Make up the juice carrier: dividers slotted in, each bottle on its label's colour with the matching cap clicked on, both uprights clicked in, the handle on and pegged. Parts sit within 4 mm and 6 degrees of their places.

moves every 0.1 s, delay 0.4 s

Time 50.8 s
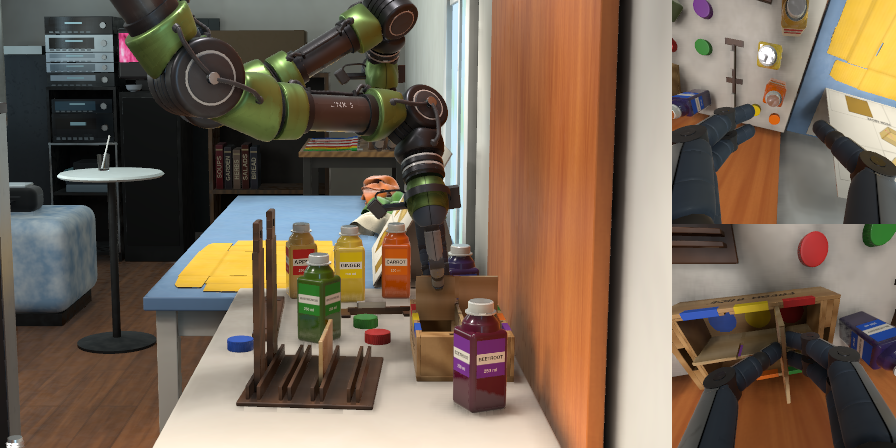C509 R535581627514598513502486599000t500491644i512507646m488507646e453508595 L519538727500600500485500599060t500539646i512462647m488462647e445517688

R499507499
R499507499
R499506499
R499506499
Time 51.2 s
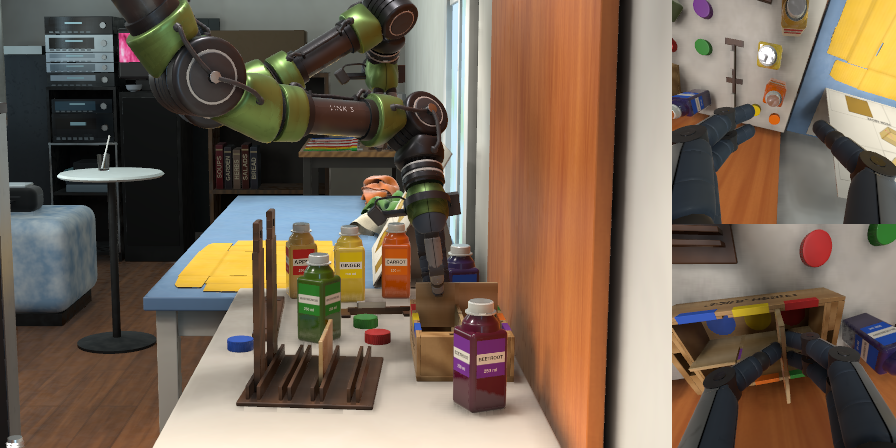C509 R535584627514598513502486599000t500491644i512507646m488507646e453508595 L519538727500600500485500599060t500539646i512462647m488462647e445517688

R499506499
R499507499
R499507499
R499507499
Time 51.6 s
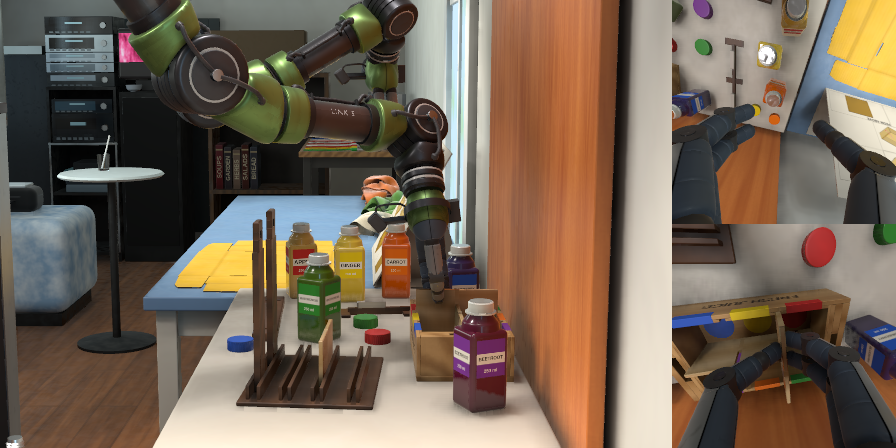C509 R535586627514598513502486599000t500491644i512507646m488507646e454507596 L519538727500600500485500599060t500539646i512462647m488462647e445517688

R499507499
R499507499t500524487
R499507499
R499505499
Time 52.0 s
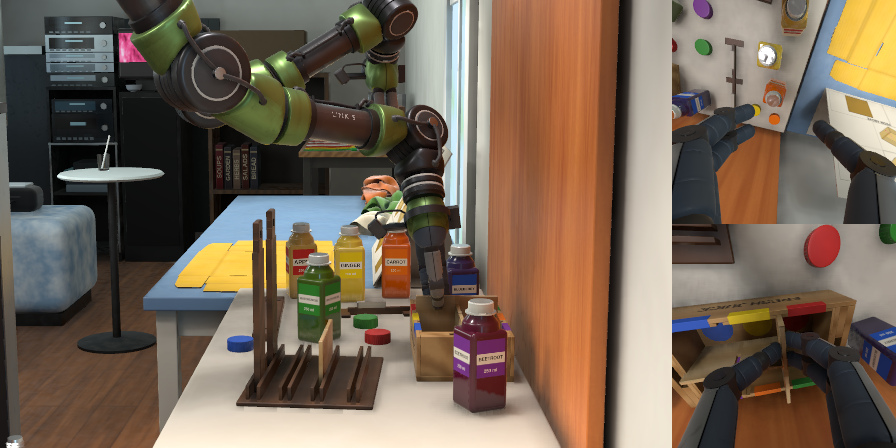C509 R535589627514598513502486599000t500491644i512507646m488507646e455507596 L519538727500600500485500599060t500539646i512462647m488462647e445517688

hold
hold
hold
Rt500518491i500481490m500482490
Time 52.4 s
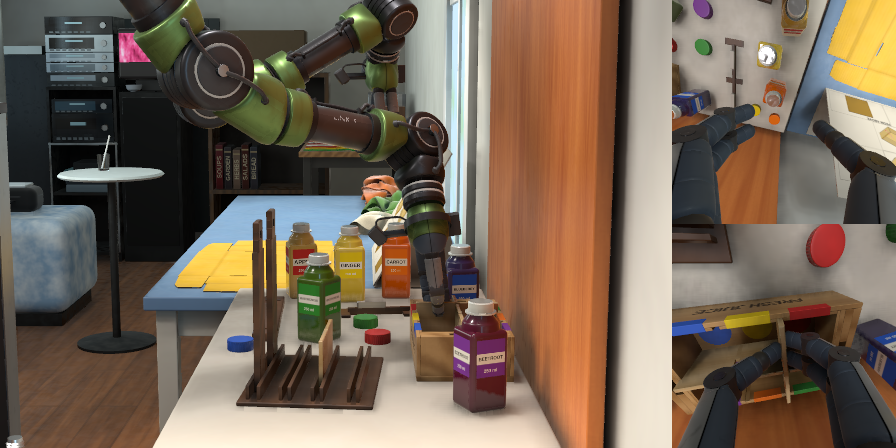C509 R535591627514598513502486599000t500491644i512507646m488507646e456506597 L519538727500600500485500599060t500539646i512462647m488462647e445517688

R499498499t500506497i500493497m500493497
R499490499t500499500i500501500m500501500
R499481499500499500500t500498500i500502500m500502500
R499473499499495501500t500497500i500503500m500503500
R498471498498489503500t500497500i500504500m500504500
R499476492497480506500t500494500i500507500m500507500
R499484483496472507500
